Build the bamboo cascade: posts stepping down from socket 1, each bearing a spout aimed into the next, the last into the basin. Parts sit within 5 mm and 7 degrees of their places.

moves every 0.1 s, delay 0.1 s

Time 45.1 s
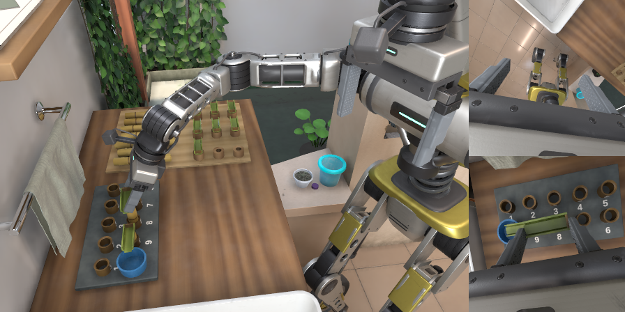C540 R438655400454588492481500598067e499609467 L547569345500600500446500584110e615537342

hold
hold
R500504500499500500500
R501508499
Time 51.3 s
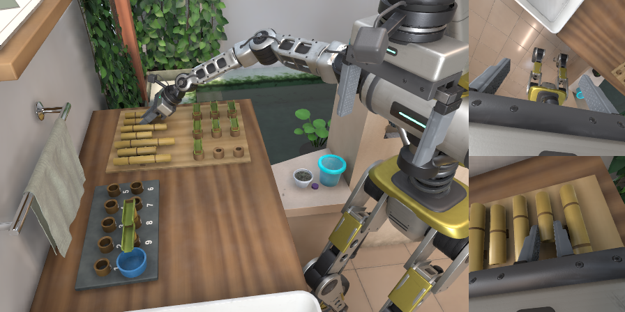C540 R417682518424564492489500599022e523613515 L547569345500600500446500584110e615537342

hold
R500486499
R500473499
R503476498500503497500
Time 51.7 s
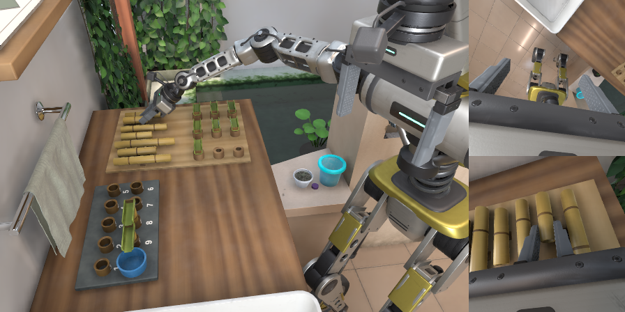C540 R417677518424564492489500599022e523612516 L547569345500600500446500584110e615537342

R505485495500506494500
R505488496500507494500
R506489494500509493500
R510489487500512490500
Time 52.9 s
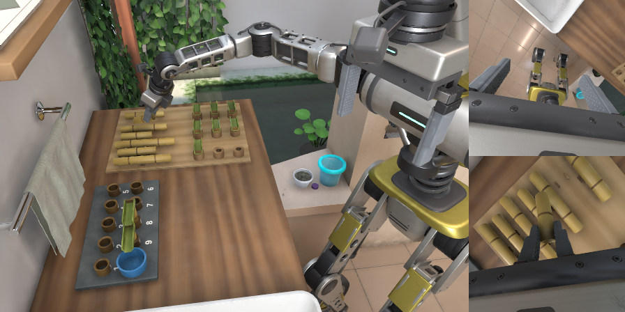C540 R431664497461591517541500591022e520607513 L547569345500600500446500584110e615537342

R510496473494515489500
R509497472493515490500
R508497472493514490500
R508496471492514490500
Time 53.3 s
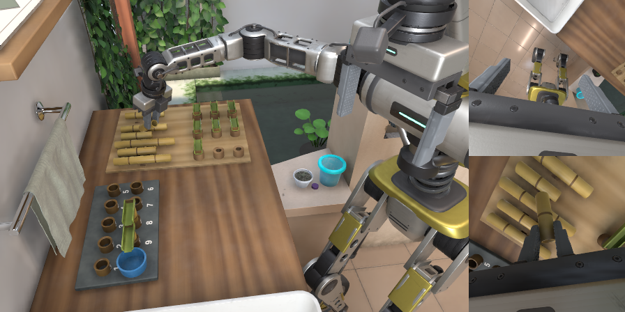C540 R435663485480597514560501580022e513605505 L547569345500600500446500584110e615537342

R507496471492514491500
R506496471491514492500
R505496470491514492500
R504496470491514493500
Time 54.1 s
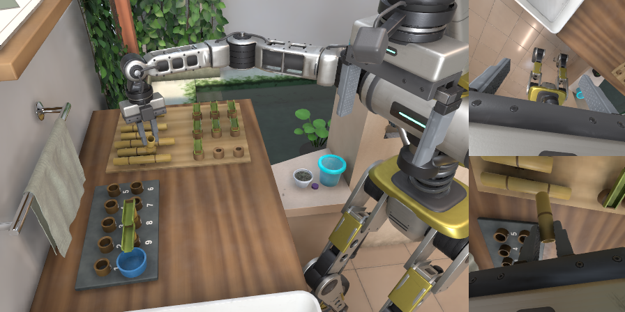C540 R440659458505599488589501546022e505605490 L547569345500600500446500584110e615537342

R500495468489515495500
R498495469489514496500
R497495469488514497500
R497495470488514498500
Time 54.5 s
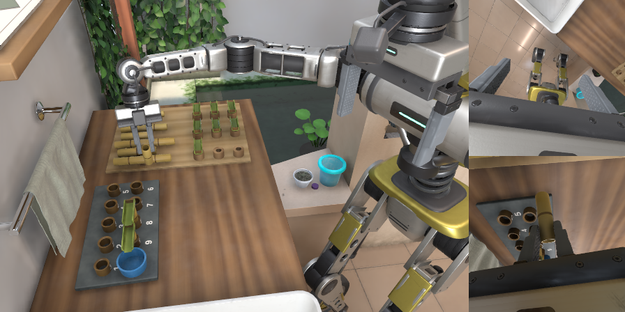C540 R440656444508595470597500525022e503606486 L547569345500600500446500584110e615537342

R496496469488514499500
R494496469488514499500
R493497470487514500500
R492500470487514501500
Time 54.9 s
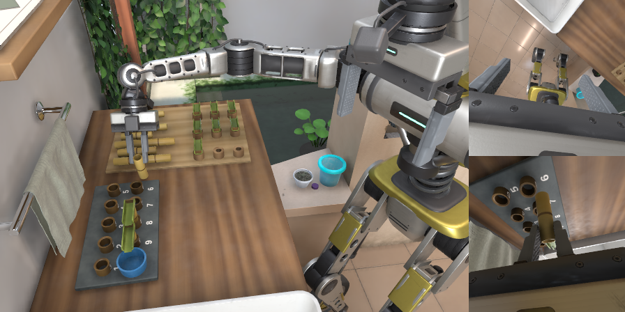C540 R437655431501588452600500503022e503608485 L547569345500600500446500584110e615537342

R491505474488514501500
R492511480489514501500
R494513487491511501500
R497507495495506501500
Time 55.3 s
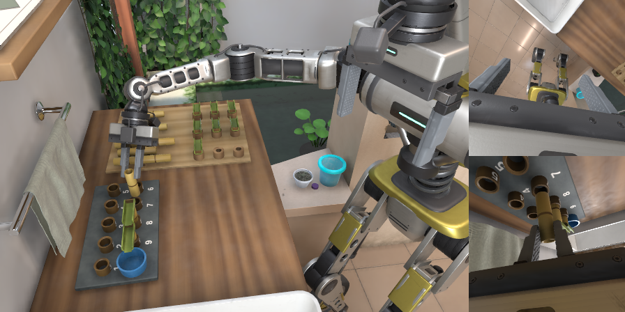C540 R434658420489578439598500482022e504612487 L547569345500600500446500584110e615537342

R499502499
hold
hold
R500503501
R500506501
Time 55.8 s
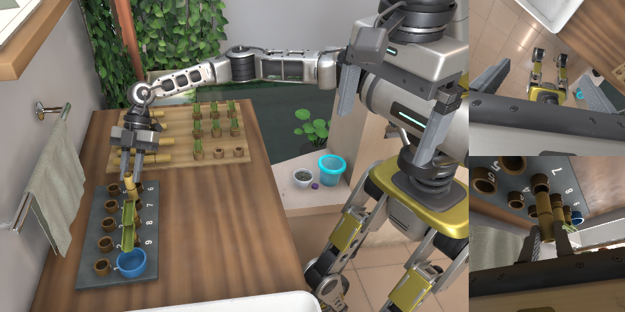C540 R434659419486576437598500479022e505614488 L547569345500600500446500584110e615537342

R500509500
R500511500
R500512500
R500512500
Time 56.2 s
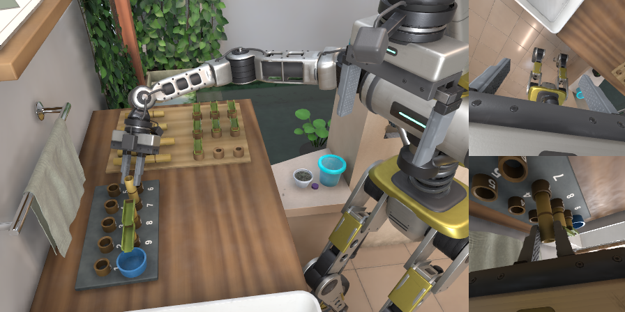C540 R434663420486576437598500479022e505615488 L547569345500600500446500584110e615537342

R501510500
R500507500
R500503500
R500501500
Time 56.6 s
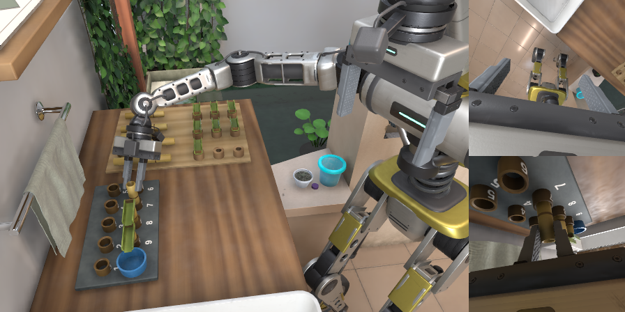C540 R434667420486576437598500479022e505617488 L547569345500600500446500584110e615537342

hold
hold
R500501500500500500515
hold
hold
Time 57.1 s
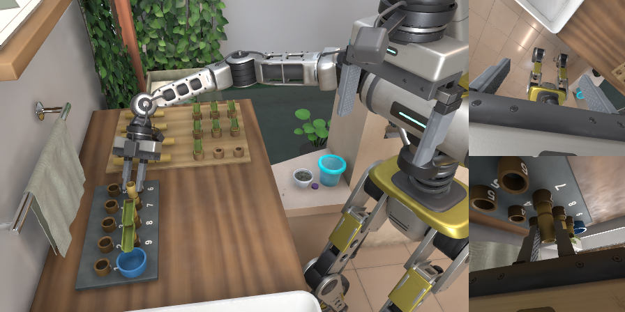C540 R434667420486576437598500479038e505617488 L547569345500600500446500584110e615537342

hold
R501494504
R503485513e503489512
R508478524504498499500
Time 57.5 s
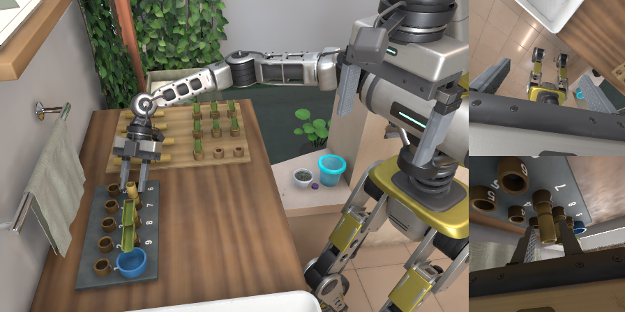C540 R434666420486576437598500479037e505617488 L547569345500600500446500584110e615537342

R514475535510496498500
R520480542514495497500
R525487545515495497500
R528492547516494497503
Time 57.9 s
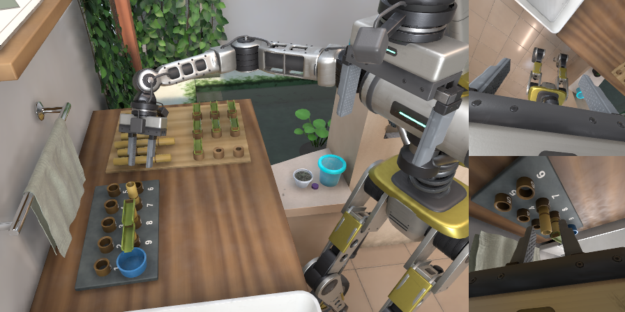C540 R439657435491584447599501484037e508609497 L547569345500600500446500584110e615537342

R529495548516494497500
R530497548516494498500
R530498548517494498500
R530499548517494498500
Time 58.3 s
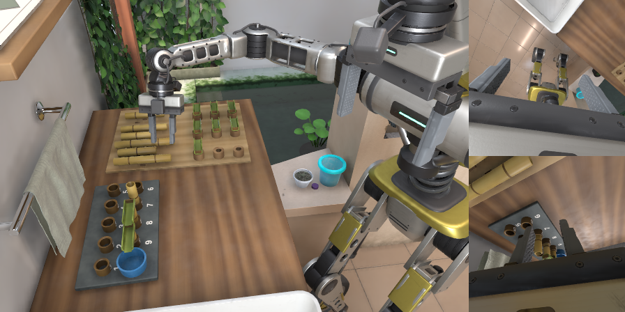C540 R452654456497595468600501492040e516606509 L547569345500600500446500584110e615537342

R530500548516494499500
R530501548516494499500
R529502548517494499500
R528502548517494500500
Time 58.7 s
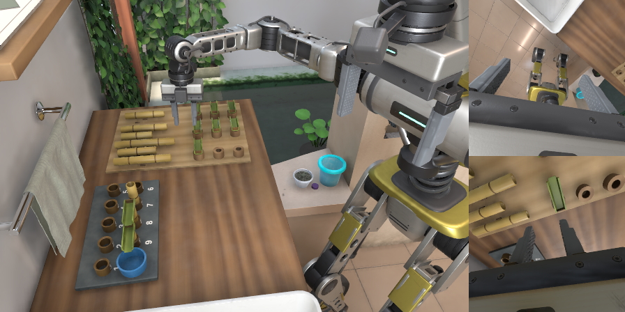C540 R465654477500600492600500501040e527605519 L547569345500600500446500584110e615537342

R529502548516495500500
R529503547514496500500e533499519
R528505546510497500500e536501518
R528506545505498500500
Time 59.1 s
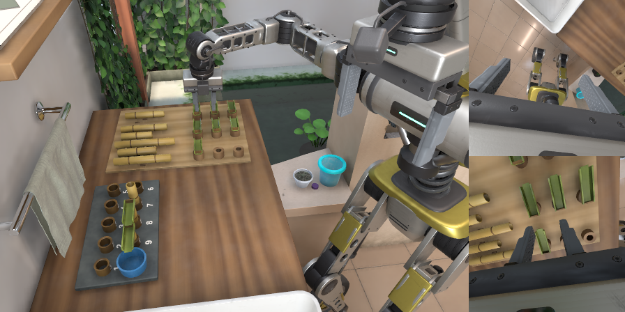C540 R478655499499599516600500509040e540604527 L547569345500600500446500584110e615537342

R528508544502499500500
R527512542
R525516540e536498507
R520519533e527500504
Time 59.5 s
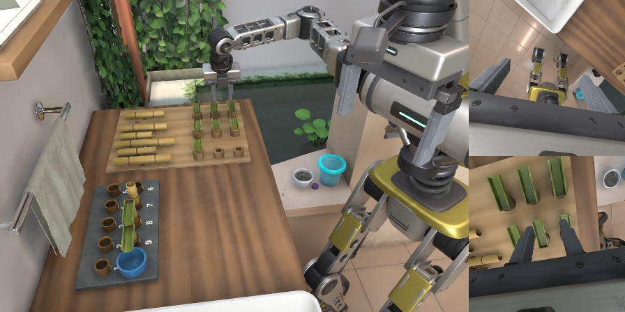C540 R490659519498598521599500511040e558602534 L547569345500600500446500584110e615537342

R512521522e516502502
R506517511
R502508504
hold
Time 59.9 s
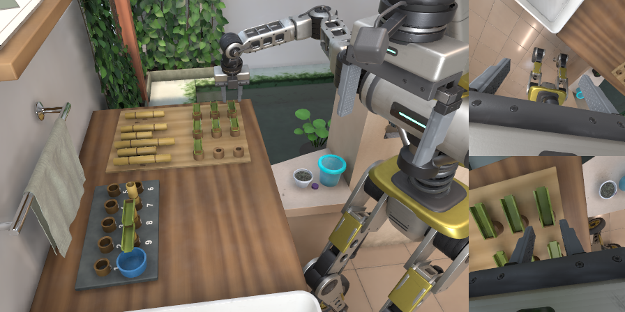C540 R496668529498598521599500511040e566603535 L547569345500600500446500584110e615537342

hold
hold
R499508501
R499517502
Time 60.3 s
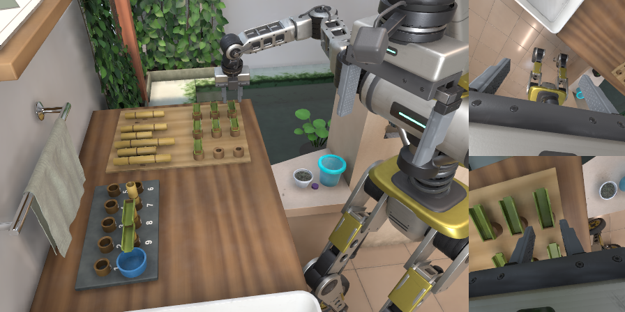C540 R496668529498598521599500511040e566603535 L547569345500600500446500584110e615537342

R499519503
R499516504
R500512503
R500508501
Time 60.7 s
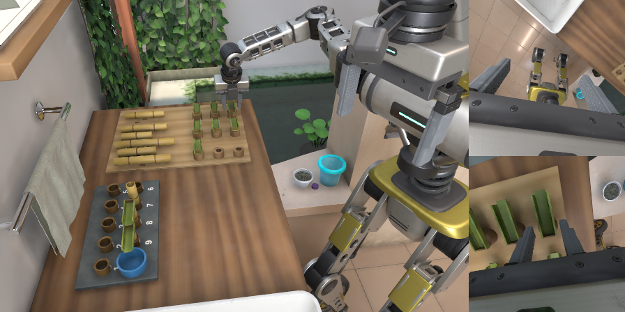C540 R495676531498598521599499511040e564603535 L547569345500600500446500584110e615537342

R500504501
hold
hold
R500500500500500501472
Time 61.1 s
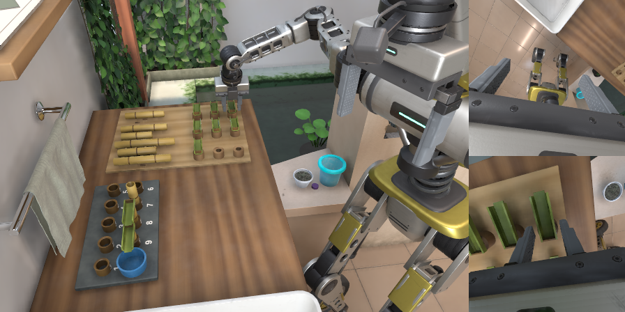C540 R495677531498598521599500511040e564603535 L547569345500600500446500584110e615537342

hold
hold
hold
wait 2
R500483500
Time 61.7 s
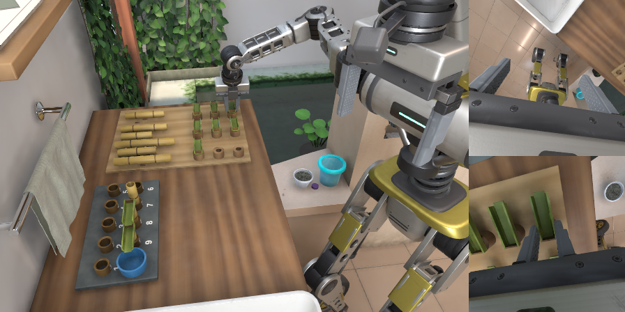C540 R495677531497598521599500511025e564603535 L547569345500600500446500584110e615537342

R499467499500499500500e508501501
R497467495500492499500
R493475490500485499500
R490483484500482500500
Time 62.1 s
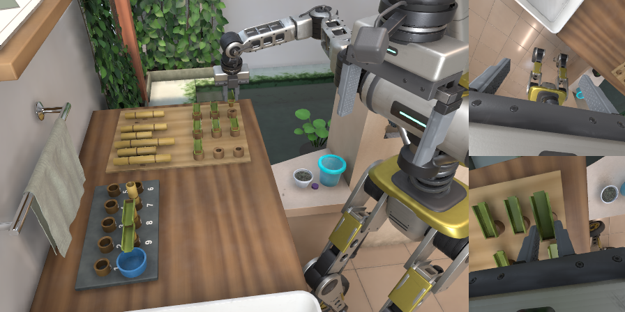C540 R494665530496598520598500519025e566603535 L547569345500600500446500584110e615537342

R488487480500481500500
R486491477500481500500
R485493476499481500500
R485494477499481500500
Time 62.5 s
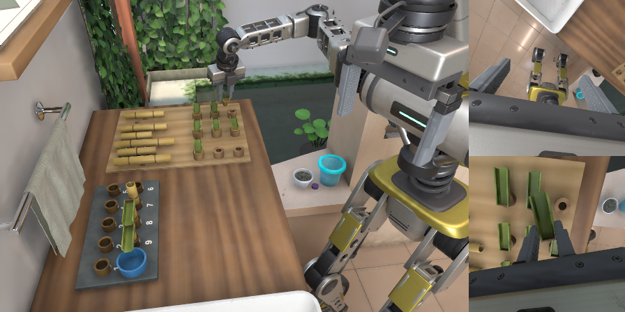C540 R489660520490598518588500547025e563602534 L547569345500600500446500584110e615537342

R486495477500481500500e487503498
R486495476500481500500e484505497
R486495476500482500500
R486496476500482500500
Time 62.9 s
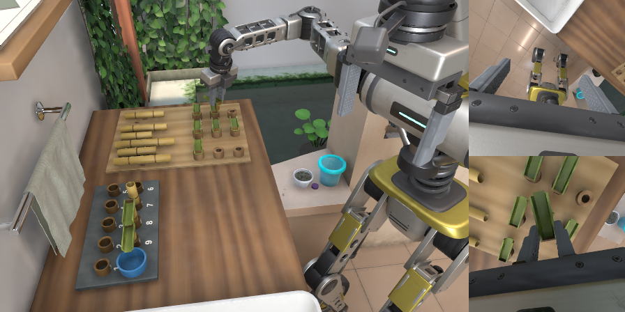C540 R483658510486598514571500570025e557603533 L547569345500600500446500584110e615537342

R486497476500481500500
R486497476500481500500
R485496476500481500500
R485496476500482500500
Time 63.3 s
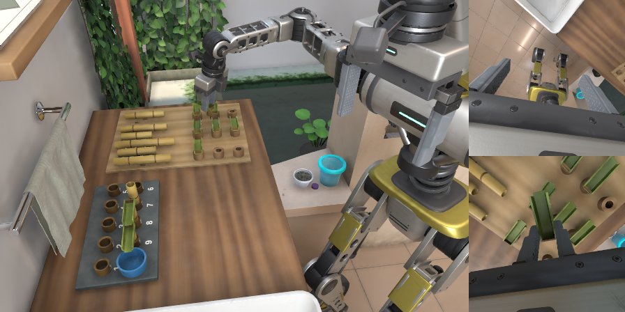C540 R477656499482598510548499588025e549603531 L547569345500600500446500584110e615537342

R486496476499482500500
R487496476499481501500
R486497476500481501500
R486497476500482500500
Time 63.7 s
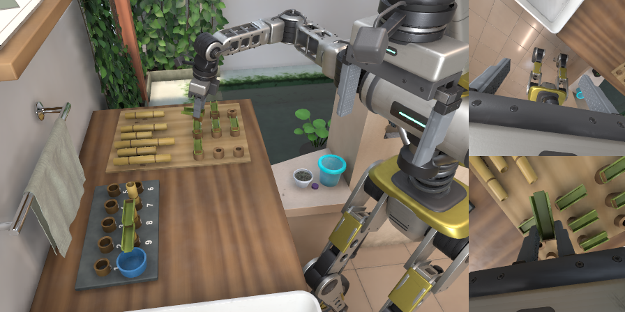C540 R470654488480598504520500598025e541603528 L547569345500600500446500584110e615537342

R486497475500482500500
R487496476500481500500
R487496476500481500500
R487497476500481500500
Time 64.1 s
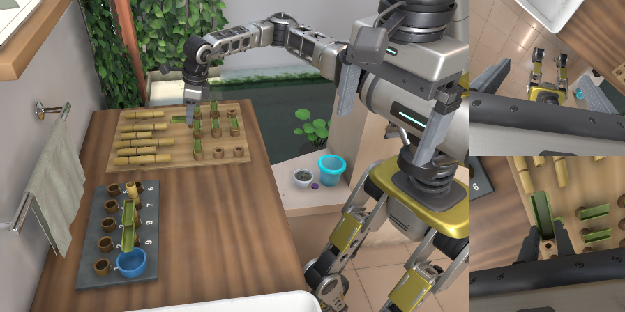C540 R464653477480598498492500600025e533604523 L547569345500600500446500584110e615537342

R486497475500481500500
R486496476500482501500
R487496476500482501500
R487497476500481500500
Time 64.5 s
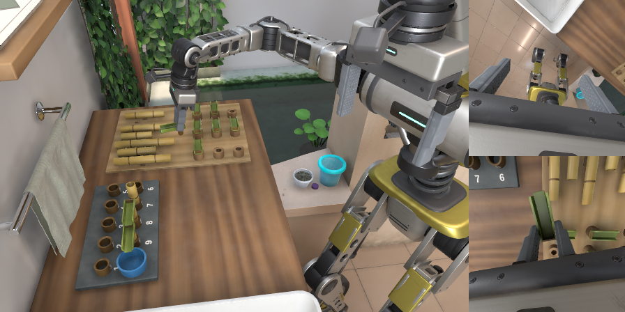C540 R459651466481598493464500593025e525605517 L547569345500600500446500584110e615537342

R487497476500481500500
R487496476500482500500
R487496476500482500500e483498482
R487497476500481500500e483497481
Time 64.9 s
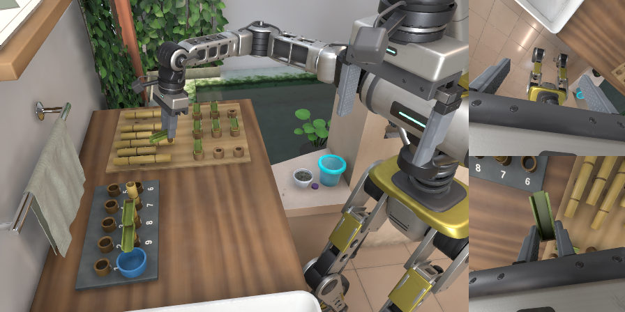C540 R453650455484598488438500579025e517605510 L547569345500600500446500584110e615537342

R487497476500481501500e483499479
R487497476500481501500e484500478
R487496476500482500500e484499476
R487497476500482500500e485498475
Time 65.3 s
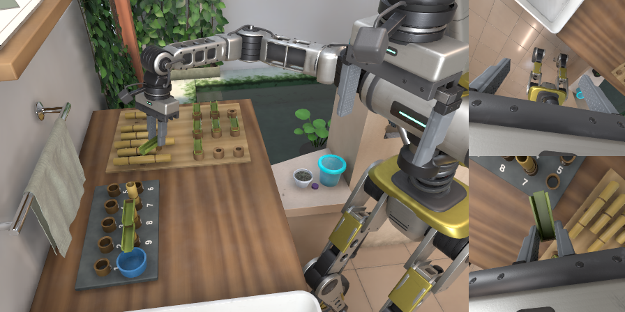C540 R447648445488598484418500557025e510605500 L547569345500600500446500584110e615537342

R487498476500481500500e486498473
R488498476500481501500
R488498476500481501500
R487499477500481500500
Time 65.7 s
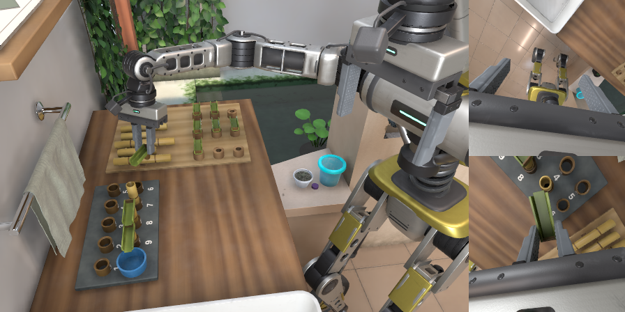C540 R442647434493598481405500532025e504604488 L547569345500600500446500584110e616536341

R487500477500481500500
R487502476500482501500
R487504477500482501500
R490510482500482500500
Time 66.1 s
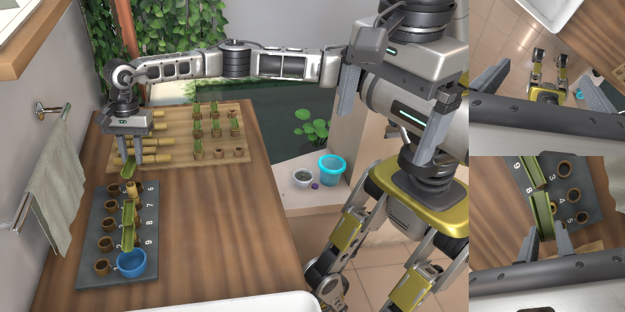C540 R436648423499598480400500503025e499603472 L547569345500600500446500584110e616536341

R493515488500484500500
R497511495500490501500
R499504499
hold
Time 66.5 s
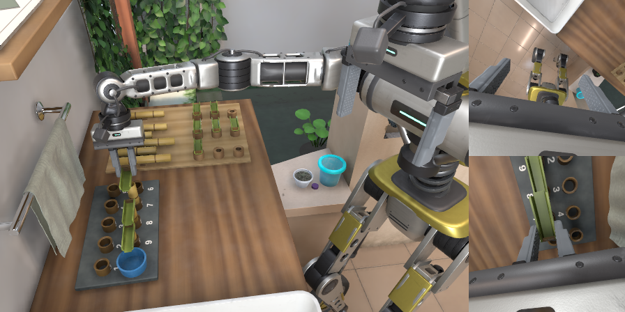C540 R434652418503598480401499484025e499603458 L547569345500600500446500584110e616536341

hold
R500503500500500499500
R500507501
R500510501500501499500
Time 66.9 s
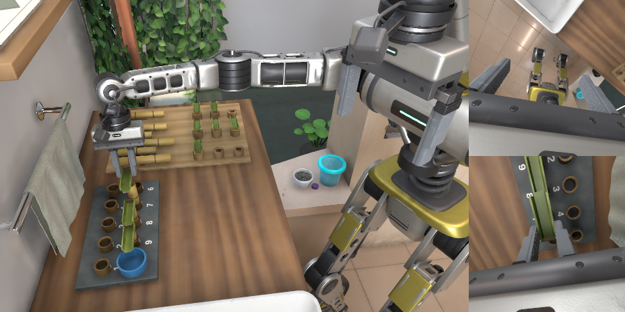C540 R434653419503598480401500484025e499604457 L547569345500600500446500584110e616536341

R500511501
R500512500
R500512500
R500509500
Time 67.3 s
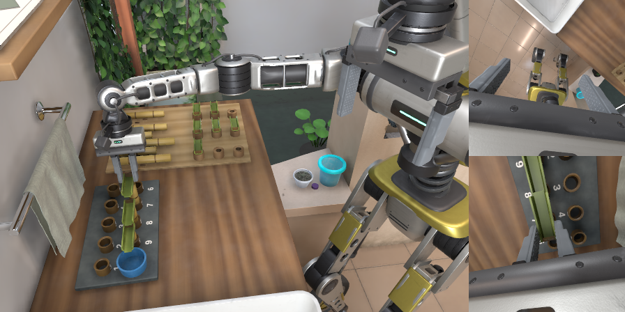C540 R434658419504598480401501485025e499606457 L547569345500600500446500584110e616536341

R500507500
hold
hold
hold
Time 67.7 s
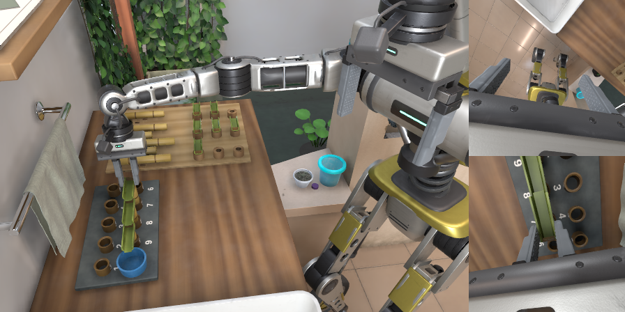C540 R434661419504598480401500485025e499607457 L547569345500600500446500584110e616536341

R500501500500500500514
hold
hold
hold
R500493502
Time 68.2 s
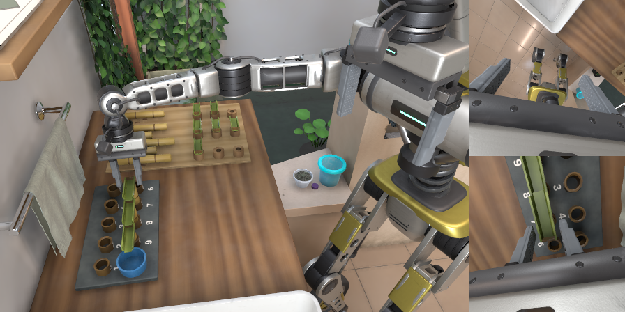C540 R434661419504598480401501485039e499608457 L547569345500600500446500584110e616536341

R499482504500501500500
R501474508498505500500
R506472514495512500500
R511476522493516500497
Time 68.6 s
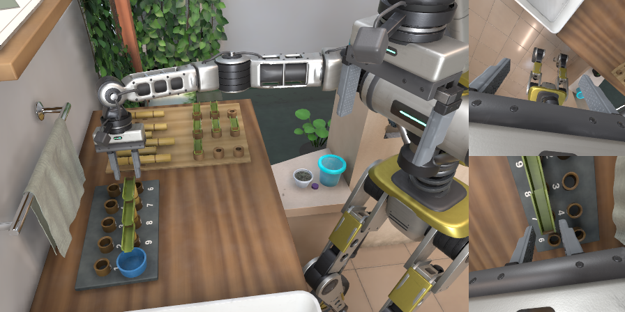C540 R434654421503598479401500488039e499605461 L547569345500600500446500584110e616536341

R514483527493518500500
R514491530492518500500
R514495531492517500500
R513498532493517501500
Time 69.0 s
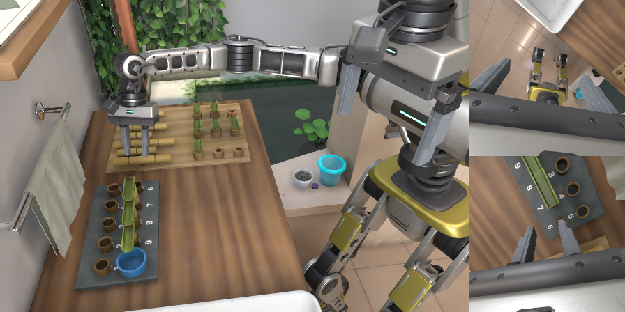C540 R439646432495595468401500515036e503605486 L547569345500600500446500584110e616536341

R511501533493517502500
R509504533493517502497
R507506534493517503497
R505507535494517503500
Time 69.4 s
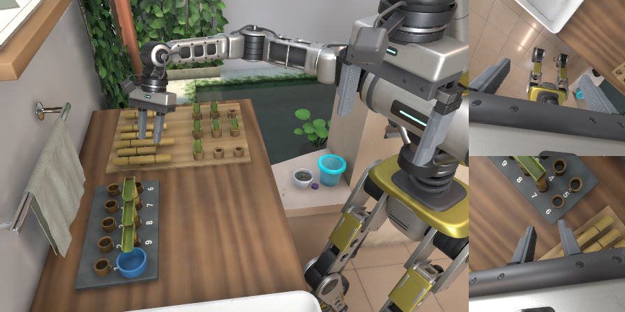C540 R444647447483591461408500540032e514606506 L547569345500600500446500584110e616536341

R504508535494517504500
R502510535494517504500
R501511535494518504500e528497521
R499512535495518505500e526497519
